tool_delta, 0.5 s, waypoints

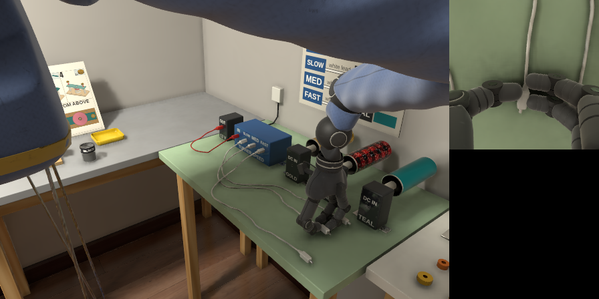R 227 581 706, -1 100 0, 83 1 56, 4, tips 0 -14 157, 15 11 159, -15 14 159. Base. Camera 586, -1 45 89, 100 2 0

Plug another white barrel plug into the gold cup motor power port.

R532505450500499442496t500513492i500488494m500488494 B500500500
